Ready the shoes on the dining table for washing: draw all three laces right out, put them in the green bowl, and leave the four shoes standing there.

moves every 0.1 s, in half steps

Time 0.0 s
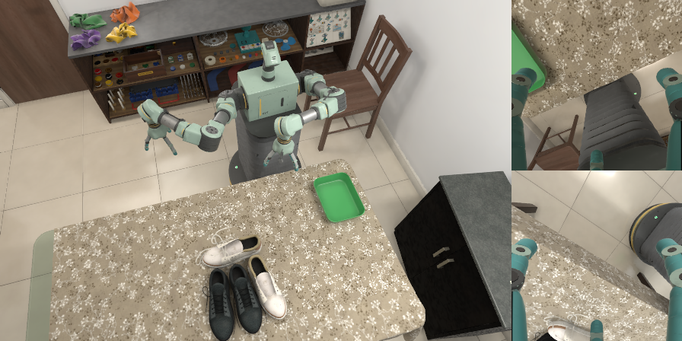C558 R381818484500600500595500532142t500418647i571541647m429541647e444774459 L522814457500600500405500467142t500582647i571459647m429459647e579763500

R501496503 L501498503
B500497502
B501490508
B502479516
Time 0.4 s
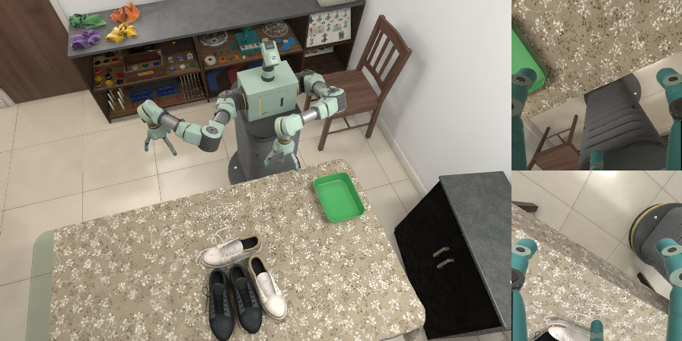C558 R380817481500600500594500533142t500418647i571541647m429541647e443774458 L523814457500600500406500466142t500582647i571459647m429459647e578763499

B503467524
B504457531
B505450537
B506444542
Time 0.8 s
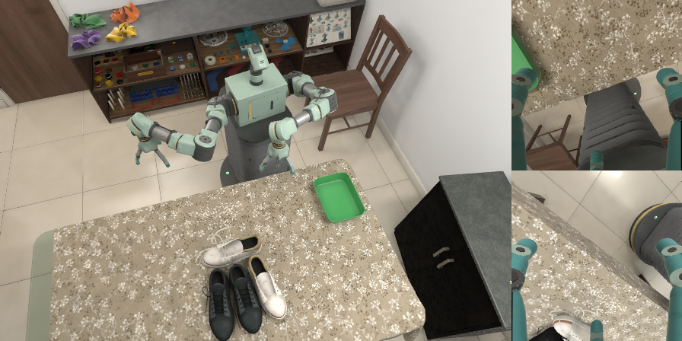C558 R372818462500600500591500542142t500418647i571541647m429541647e438774446 L516814451500600500409500458142t500582647i571459647m429459647e568763499

R501498503 B506439545
B506437547
B507437547
B507439546
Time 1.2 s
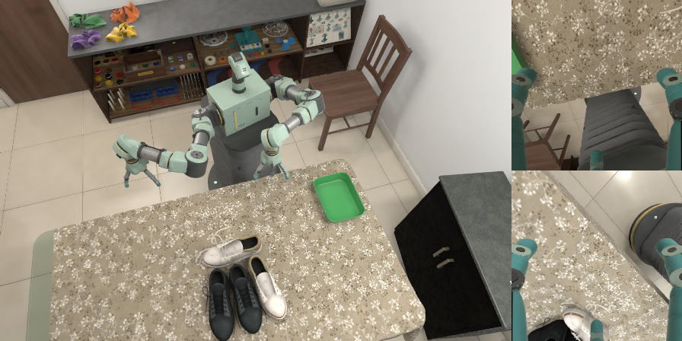C558 R365818438500600500586500552142t500418647i571541647m429541647e432774428 L509814443500600500415500448142t500582647i571459647m429459647e555763496

B506443543
B505450538
B504458532
B503467525
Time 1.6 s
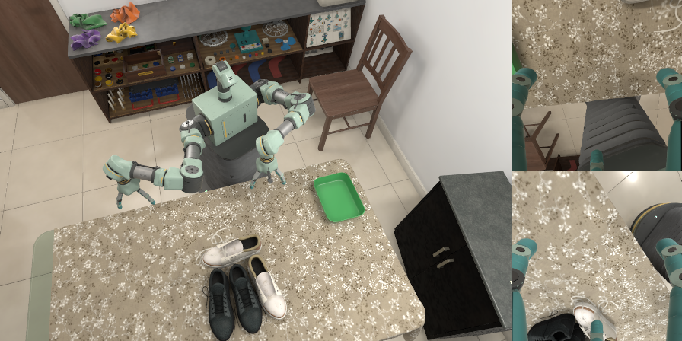C558 R361818412500600501579500562142t500418647i571541647m429541647e429774411 L504814434500600500422500438142t500582647i571459647m429459647e544763493

B502477517
B501488508
hold
hold
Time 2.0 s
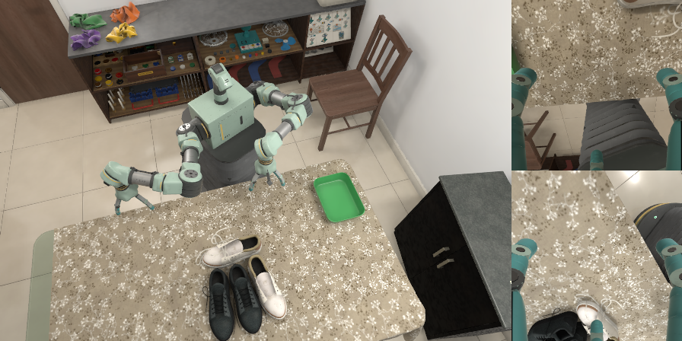C558 R361818407500600500577500563142t500418647i571541647m429541647e429774406 L503814432500600500423500436142t500582647i571459647m429459647e541763492

hold
hold
hold
hold
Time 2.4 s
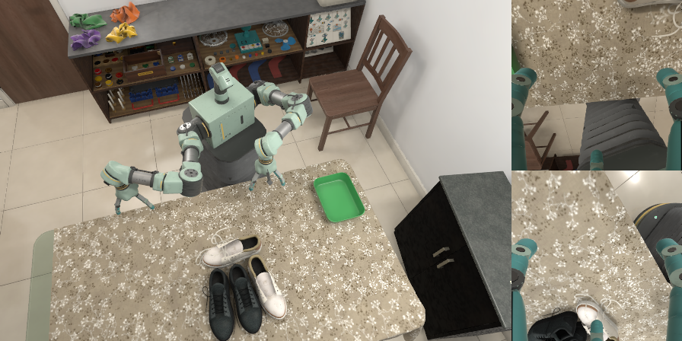C558 R361818407500600500577500563142t500418647i571541647m429541647e428774406 L503814432500600500423500436142t500582647i571459647m429459647e540763492

L501498504499500502500
L500498506499500504500
R503494505 L496500507499500508500
L489502507500500513500e508508501
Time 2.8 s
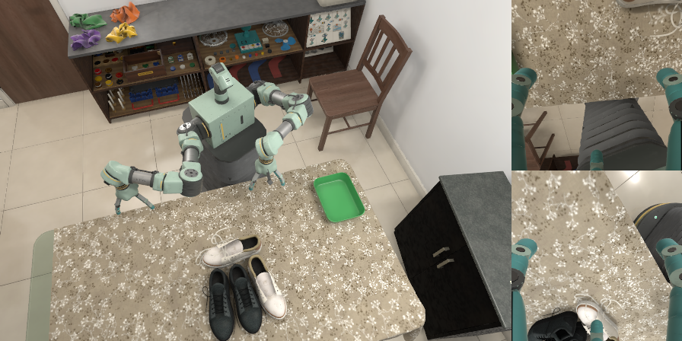C558 R361818407500600500577500563142t500418647i571541647m429541647e428774406 L502814433498600500423498436142t500582647i571459647m429459647e541763492

L483504507500500519500e512510502
L479504508501500523500e516512503
L474502510499498529500e522518503
L469500511500498534500e528522505
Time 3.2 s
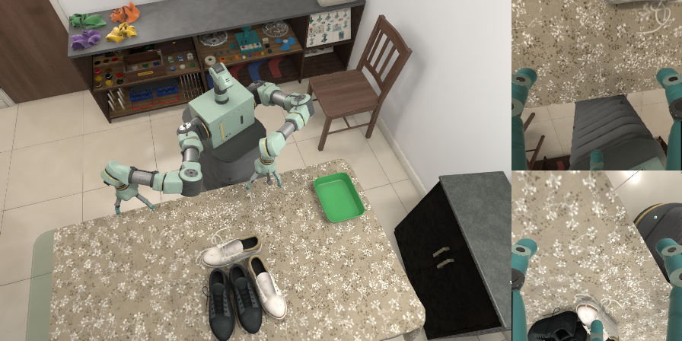C558 R361818407500600500577500563142t500418647i571541647m429541647e428774406 L499815433486599500424489436142t500582647i571459647m429459647e543765493

L465498512500496540500e534526507
L460494512500494544500e535530507
L456488513500492551500e541534511
L453480514501490555500e542536514
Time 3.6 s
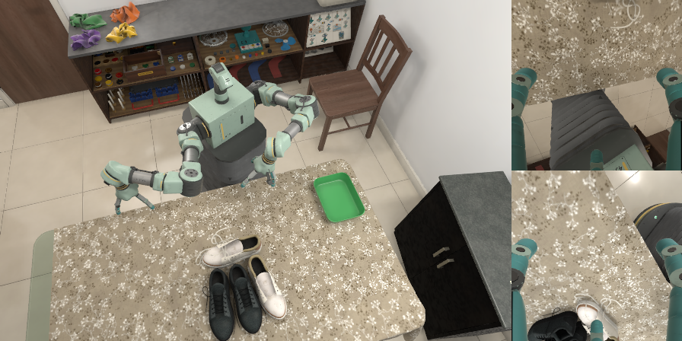C558 R361818407500600500577500563142t500418647i571541647m429541647e428774406 L492815434464593499430473434142t500582647i571459647m429459647e549768494

L451470514504486560500e545540517
L453462514504484564500e548542520
L456450511507480570500e551546523
L461438509510476575500e553550525
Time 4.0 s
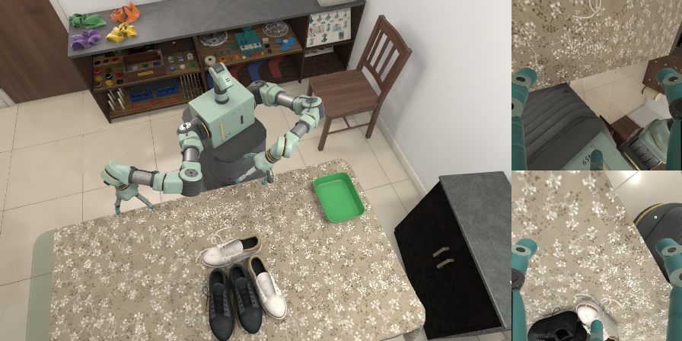C558 R361818407500600500577500563142t500418647i571541647m429541647e428774406 L484809436436577497448454428142t500582647i571459647m429459647e556774498

L469426505512472580500e554554528
L480416502515468583500e555558532
L494406498519464584500e555560537
L511400491524460588500e556562541
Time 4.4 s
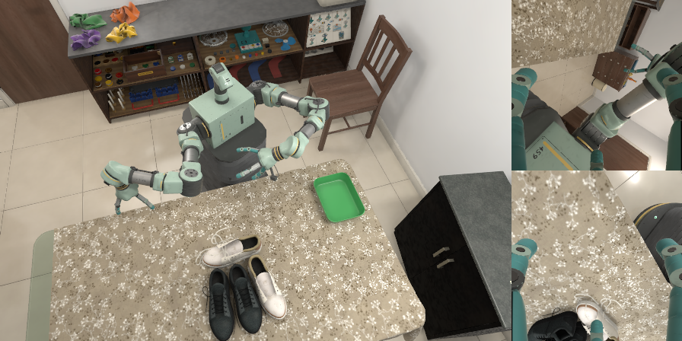C558 R361818407500600500577500563142t500418647i571541647m429541647e428774406 L480798435414550491477445419142t500582647i571459647m429459647e564781503

L530396485528456589500e555562545
L551396479534454591500e554564549
L574400473540452591500e551568550
L595408468546452593500e548568553
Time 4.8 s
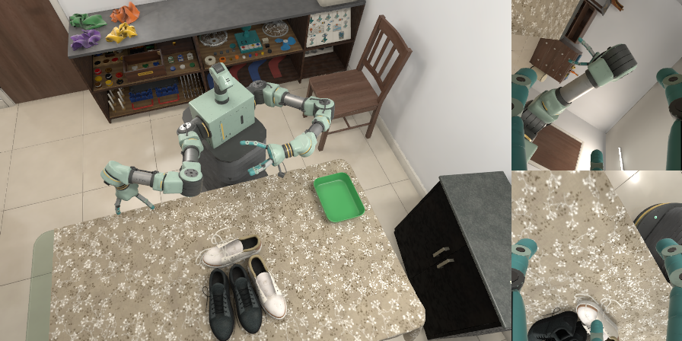C558 R361818407500600500577500563142t500418647i571541647m429541647e428774406 L485781432404510473520458411142t500582647i571459647m429459647e572790510

L615422464550452592500e547572557
L632440461554452593500e542570558
L647462461560452593500e539570561
L659486463565454592500e537564569
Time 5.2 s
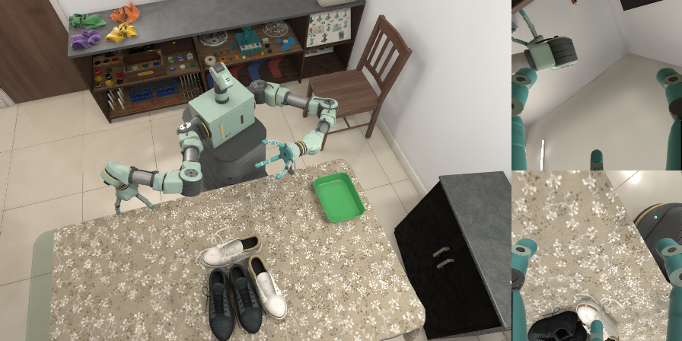C558 R361818407500600500577500563142t500418647i571541647m429541647e428774406 L507770424421474445555507417142t500582647i571459647m429459647e579799519

L666512468570456590500
L668536474571458586500
L664556486570460583500
L660570499566460576500
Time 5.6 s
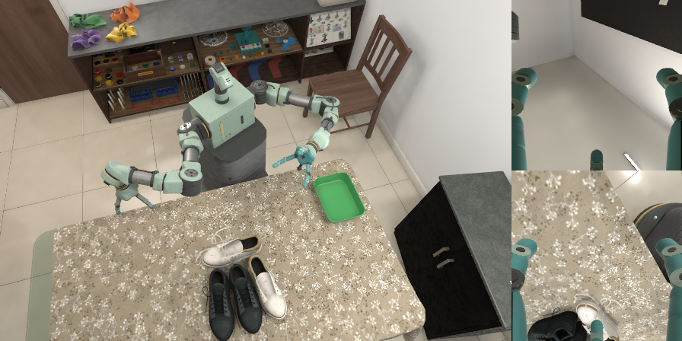C558 R361818407500600500577500563142t500418647i571541647m429541647e428774406 L533774419449469420556559442142t500582647i571459647m429459647e584808530

L655574514561458566500e518554575
L648572531555460551500e516548581
L636572546548462539500e513546584
L621574560547468530500e509542583
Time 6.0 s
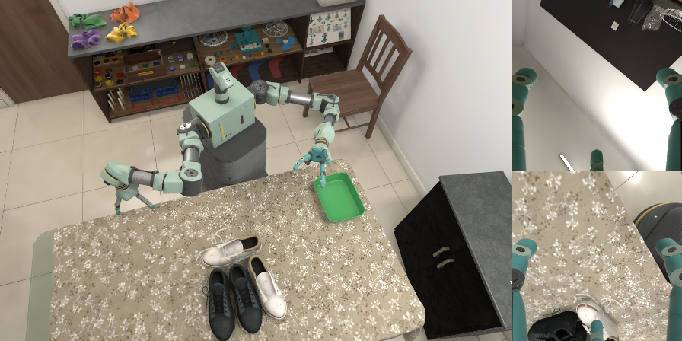C558 R361818407500600500577500563142t500418647i571541647m429541647e428774406 L556786423474483405544586473142t500582647i571459647m429459647e587816543

L603574571545474523500e506536584
L585574580545480517500e503534583
L566574589544488512500e501526582
L548572593543494510500e498522579
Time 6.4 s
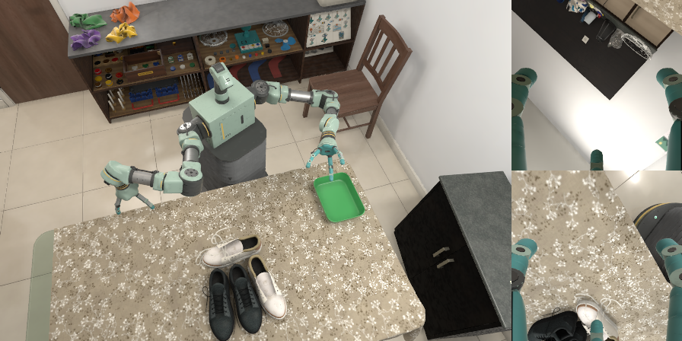C558 R361818407500600500577500563142t500418647i571541647m429541647e428774406 L568797432485501401538592496142t500582647i571459647m429459647e587821556

L530568596542500507500e496518577
L515562595541506505500e494514570
L505556596537510502500e493510567
L496550596535512501500e492510565
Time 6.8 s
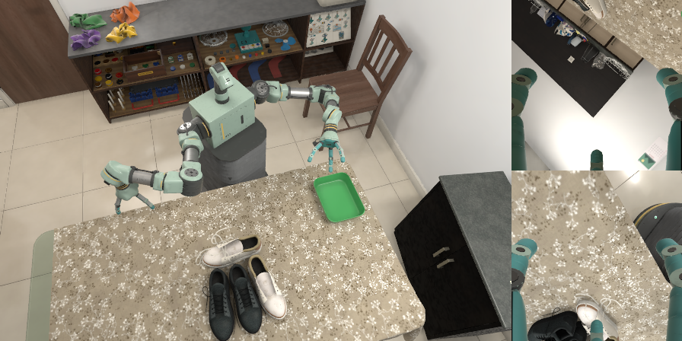C558 R361818407500600500577500563142t500418647i571541647m429541647e428774406 L572809448483524404535592517142t500582647i571459647m429459647e586824567

L489544593532514500500e491506560
L482536589530516499500e492502552
L479530584526518498500e492500546
L477524579524520497500e492498544
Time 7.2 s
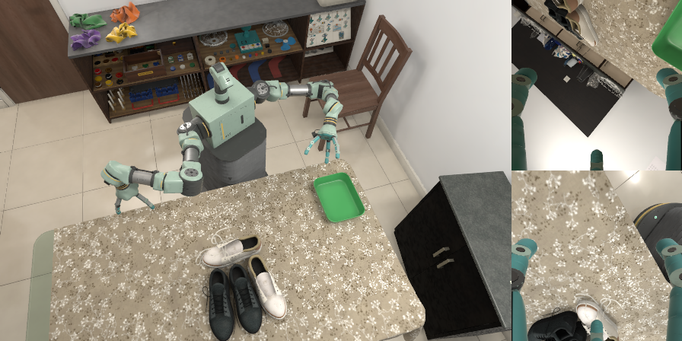C558 R361818407500600500577500563142t500418647i571541647m429541647e428774406 L570814460477536410536589527142t500582647i571459647m429459647e585824577

L477520572520520496500e492498537
L477516566518518497500e493500529
L479514558514516496500
L480510550511514497500
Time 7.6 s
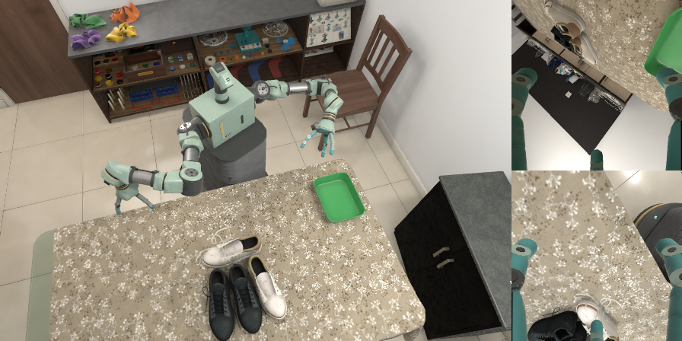C558 R361818407500600500577500563142t500418647i571541647m429541647e428774406 L567818471469546417541586532142t500582647i571459647m429459647e584823582

L483506541509512497500
L485504533507510498500
L490502524e498500508
L493500515503504499500e499502502
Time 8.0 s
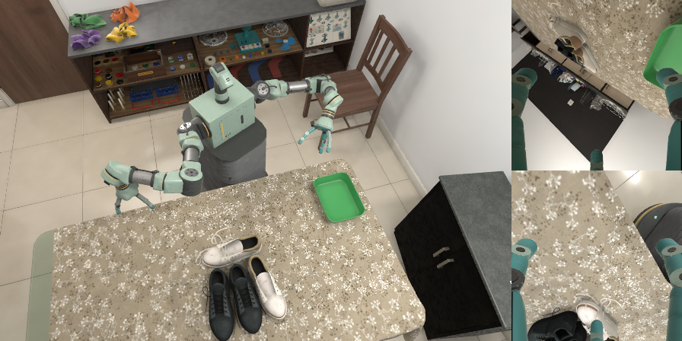C558 R361818407500600500577500563142t500418647i571541647m429541647e428774406 L565819476465549420543584533142t500582647i571459647m429459647e583822586

Le500506494
hold
hold
hold
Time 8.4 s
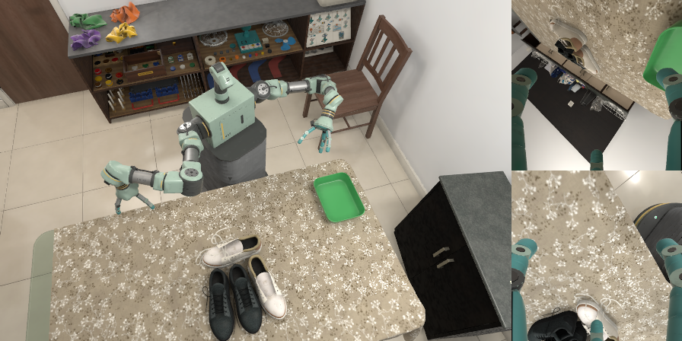C558 R361818407500600500577500563142t500418647i571541647m429541647e428774406 L564819477465550420544584533142t500582647i571459647m429459647e583823586

hold
hold
hold
hold
L499496504
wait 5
R497498503501500503500
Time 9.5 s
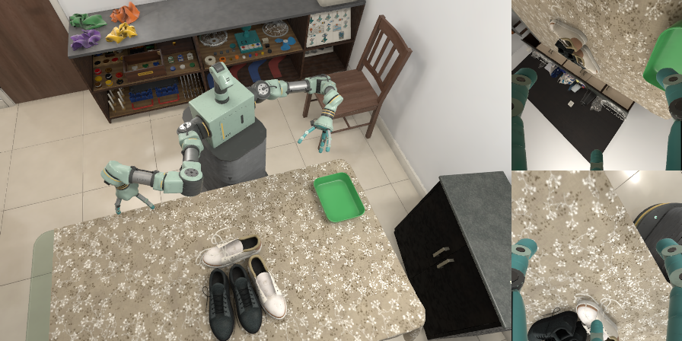C558 R361818407500600500577500563142t500418647i571541647m429541647e428774406 L564819477465550420544584533142t500582647i571459647m429459647e583823586

R494494504503502505500
R491490508504502508500
R488486511506504513500
R485482514508504515500e509528492
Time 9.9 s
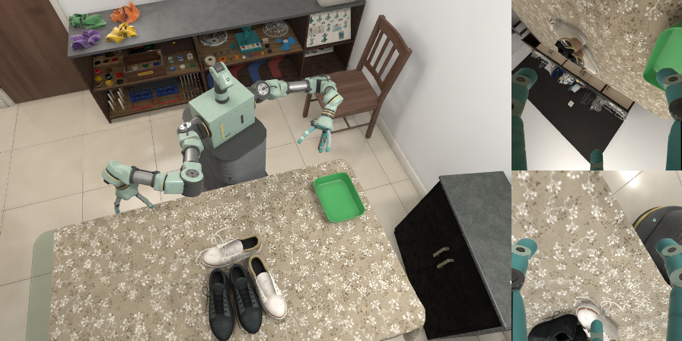C558 R360817408497600502578501563142t500418647i571541647m429541647e429775406 L564819477465550420544584533142t500582647i571459647m429459647e583823586

R482476515510506520500e510538489
R479470519513506525500e511546487
R479464519515508530500e509550486
R479456520518508535500e513558485
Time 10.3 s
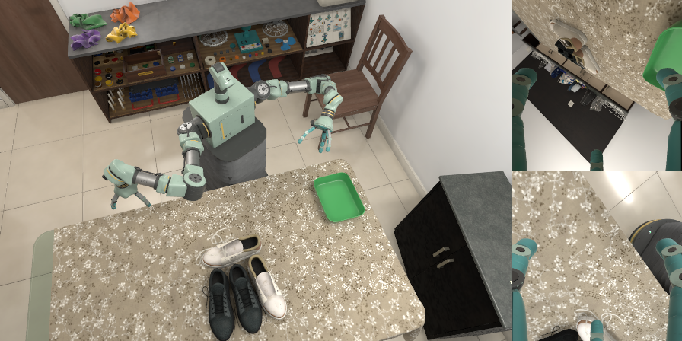C558 R357813410485599508579507560142t500418647i571541647m429541647e430781404 L564819477465550420544584533142t500582647i571459647m429459647e583823586

R482450522519508540500e513564485
R487442521522510543500e515572486
R494436519524510548500e513576487
R501430515525510552500e513588487
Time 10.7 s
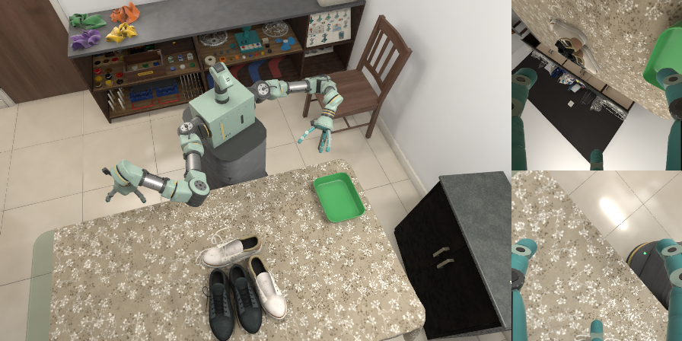C558 R354806413468593518580516558142t500418647i571541647m429541647e431790402 L564819477465550420544584533142t500582647i571459647m429459647e583823586

R511424512526510557500e514596490
R523420507526510561500e507598492
R535416503530510564500e508604496
R551416498530510569500e506610500
